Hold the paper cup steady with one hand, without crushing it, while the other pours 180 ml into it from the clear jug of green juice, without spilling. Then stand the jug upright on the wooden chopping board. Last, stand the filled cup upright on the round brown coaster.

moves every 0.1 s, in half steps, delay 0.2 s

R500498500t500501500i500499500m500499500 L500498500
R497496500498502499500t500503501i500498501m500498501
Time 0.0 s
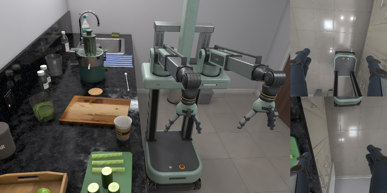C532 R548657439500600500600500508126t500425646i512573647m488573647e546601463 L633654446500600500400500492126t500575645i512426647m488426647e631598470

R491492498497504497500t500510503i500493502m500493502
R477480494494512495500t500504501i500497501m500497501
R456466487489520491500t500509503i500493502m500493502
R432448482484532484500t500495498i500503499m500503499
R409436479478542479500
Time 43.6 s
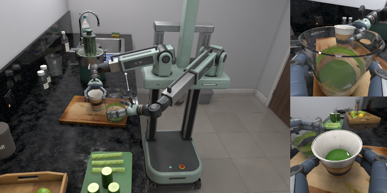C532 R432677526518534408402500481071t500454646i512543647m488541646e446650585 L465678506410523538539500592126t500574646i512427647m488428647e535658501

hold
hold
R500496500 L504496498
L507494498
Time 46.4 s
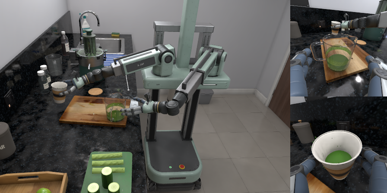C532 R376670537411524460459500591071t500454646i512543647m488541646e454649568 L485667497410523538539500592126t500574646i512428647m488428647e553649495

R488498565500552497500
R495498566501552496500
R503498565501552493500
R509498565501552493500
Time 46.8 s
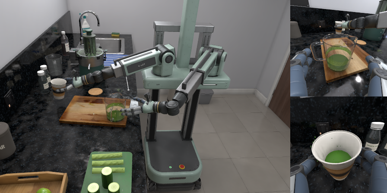C532 R372670549404525491491500600071t500454646i512543647m488541646e454649564 L485667497410523538539500592126t500574646i512428647m488428647e553649495

R514498564501552493500
R520498561501550493500
R527498559498550493500
R533498554498552493500
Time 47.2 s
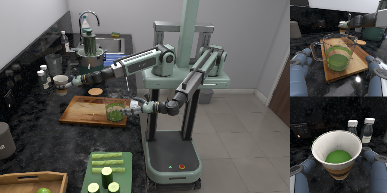C532 R374671561406529519519500598071t500454646i512543647m488541646e454647559 L485667497410523538539500592126t500574646i512428647m488428647e553649495

R542498550498552493500
R546498548497552495500
R552500543498552496500
R556500542497552497500
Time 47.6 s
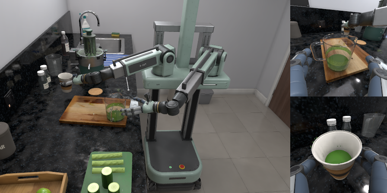C532 R379671569415532541543500590071t500454646i512543647m488541646e453646554 L485667497410523538539500592126t500574646i512428647m488428647e553649495

R563500537500552497500
R568500533500552500500
R572502529500552500500
R577506523500552500500
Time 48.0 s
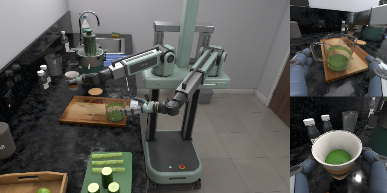C532 R390672577433534566570500571071t500454646i512543647m488541646e452646549 L485667497410523538539500592126t500574646i512428647m488428647e553649495

R584508518500552500500
R588512513501552498500
R589518509501550498500
R584526505500546500500
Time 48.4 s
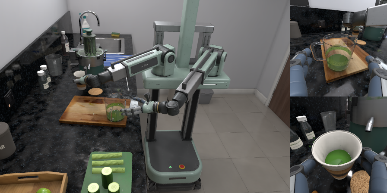C532 R401673581452534580586500551071t500454646i512543647m488541646e452647544 L485667497410523538539500592126t500574646i512428647m488428647e553649495

R573528503500540500500
R557526500500530500500
R538522501500520500500
R524516502
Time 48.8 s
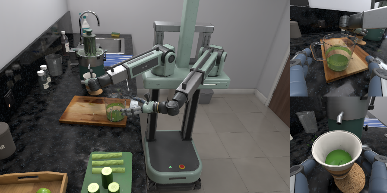C532 R416678582475534590596500527071t500454646i512543647m488541646e452651540 L485667497410523538539500592126t500574646i512428647m488428647e553649495

R513510503
R507504501
hold
Rt500503500
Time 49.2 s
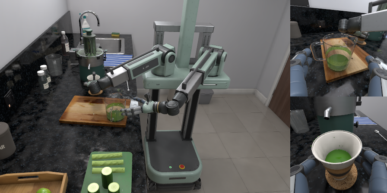C532 R419680582479534591597500523071t500454646i512543647m488541646e452653540 L485667497410523538539500592126t500574646i512428647m488428647e553649495

Rt500504500i500497500m500498500
hold
hold
Rt500502500i500499500m500499500 L504496498
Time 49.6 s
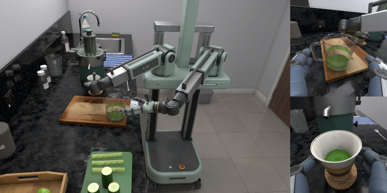C532 R419680582479534591597500522071t500454646i512543647m488541646e452653540 L485667497410523538539500592126t500574646i512428647m488428647e553649495

Rt500499500i500501500m500501500 L508492496
Rt500498500i500503500m500502500 L516486493
Rt500495500i500505500m500505500 L526480490
Rt500489500i500511500m500513500 L536474485
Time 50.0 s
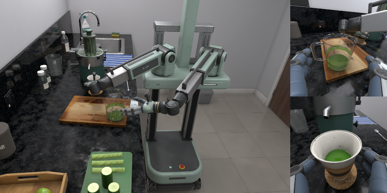C532 R419680582479534591597500522073t500453646i512544647m488542646e452653540 L486666496410523538539500592126t500574646i512428647m488428647e554648494

Rt500478500i500521500m500522501 L542470483
R503494497t500480500i500520500 L541468482
R504488493t500488500i500515500m500516500 L538472485
R507474482t500496499i500507499 L527478489
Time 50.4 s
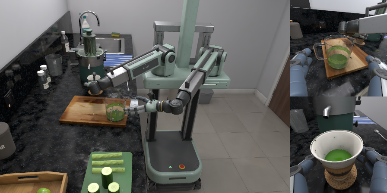C532 R419681582479534591597500523103t500438646i512559647m488558647e452653540 L491663494410523538539500592126t500574646i512428647m488428647e559645492

R509460471 L519486493
R510444459500498500500
R512434451500496500500
R514426449500494500500
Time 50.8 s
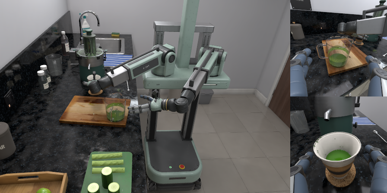C532 R420676579479535591597500523121t500431646i512569647m488569647e453649537 L495659492410523538539500592126t500574646i512428647m488428647e562642491

R515422450500494500500
R514420452500492500500
R514420455503490500500 L503498500
R512426461502490501500
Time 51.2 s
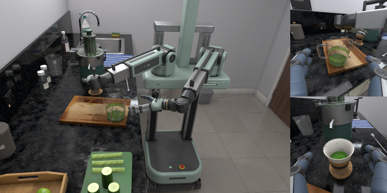C532 R422663570475535590597500526122t500430645i512569646m488569647e456639531 L496659492410523538539500592126t500574646i512428647m488428647e562642491

R511434465502492501500
R508452475500494500500
R506468484
R505482491
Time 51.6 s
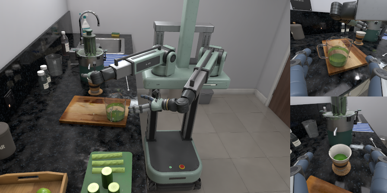C532 R423652564471535589595500531122t500430645i512569646m488569647e460631526 L496659492410523538539500592126t500574646i512428647m488428647e562642491

hold
hold
hold
hold
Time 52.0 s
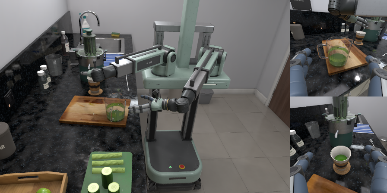C532 R423651563470535589595500532122t500430645i512569646m488569647e460629526 L496659492410523538539500592126t500574646i512428647m488428647e562642491

hold
hold
hold
hold
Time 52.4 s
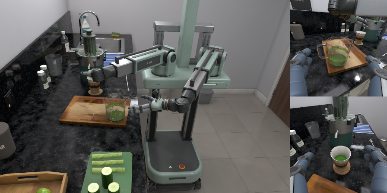C532 R423651563470534589595500532122t500430645i512569646m488569647e460629526 L496659492410523538539500592126t500574646i512428647m488428647e562642491

hold
hold
hold
hold
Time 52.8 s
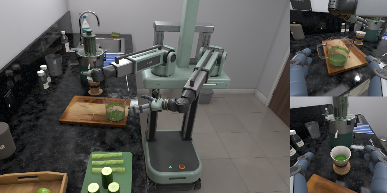C532 R423651563470534589595500532122t500430645i512569646m488569647e460629526 L496659492410523538539500592126t500574646i512428647m488428647e562642491

hold
hold
hold
hold
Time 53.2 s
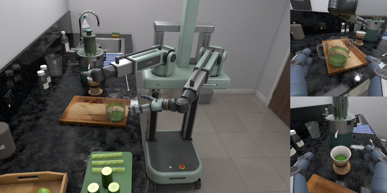C532 R423651563470534589595500532122t500430645i512569646m488569647e460629526 L496659492410523538539500592126t500574646i512428647m488428647e562642491

hold
hold
hold
hold
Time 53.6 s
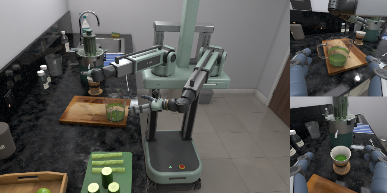C532 R423651563470534589595500532122t500430645i512569646m488569647e460629526 L496659492410523538539500592126t500574646i512428647m488428647e562642491

done
